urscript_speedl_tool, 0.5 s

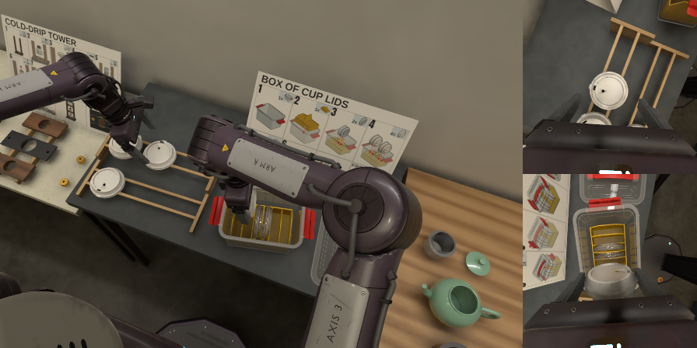R 11 760 340, 18 98 -2, -13 0 -99, 89. L -265 829 538, 31 95 -1, -2 0 -100, 105. Base. Camera 944, 5 88 48, 100 -6 0

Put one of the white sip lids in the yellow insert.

speedl(in_tool([-0.023, -0.001, 0.132, 0.00, -0.07, -0.02]), a=5) # right
rq_move(53) # right
speedl(in_tool([-0.004, 0.000, 0.060, 0.09, 0.01, -0.28]), a=5) # left
rq_move(13) # left
set_base([0.000, 0.000, 0.000])
